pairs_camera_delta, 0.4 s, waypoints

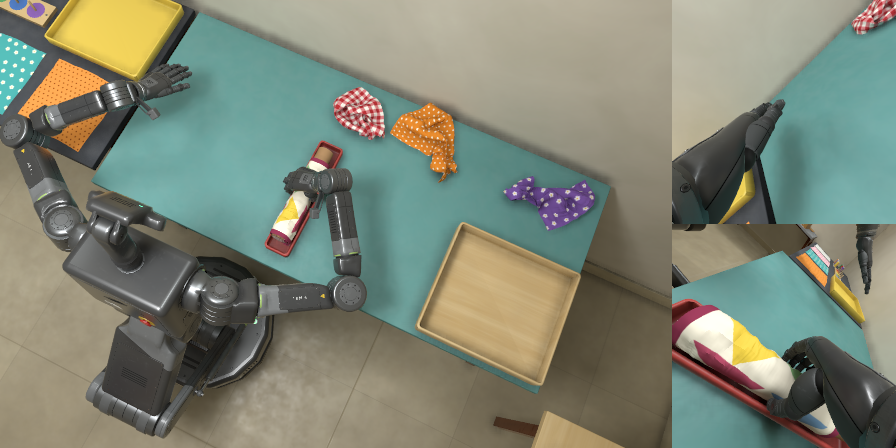R -104 -90 1672, -1 28 96, -91 -39 10, 58, tips 15 10 125, 21 84 126, 4 84 125, -13 83 122, -28 86 109. L -507 -379 1661, 4 20 98, -57 81 -15, 29, tips 56 -104 75, 27 -143 97, 4 -153 102, -17 -145 97, -40 -123 85. Base. Camera 1626, 1 -28 -96

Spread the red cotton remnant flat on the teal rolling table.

R: position x=+0 y=+0 z=+0 grip=+10 thumb thumb_x=+0 thumb_y=-4 thumb_z=+0 index index_x=+0 index_y=+5 index_z=+0 middle middle_x=+0 middle_y=+4 middle_z=+0 ring ring_x=+0 ring_y=+6 ring_z=+0 little little_x=+1 little_y=+4 little_z=+0 | L: position x=+0 y=+0 z=+0 grip=-1 thumb thumb_x=+0 thumb_y=+0 thumb_z=+0 index index_x=+0 index_y=+0 index_z=+0 middle middle_x=+0 middle_y=+0 middle_z=+0 ring ring_x=+0 ring_y=+0 ring_z=+0 little little_x=+0 little_y=+1 little_z=+1
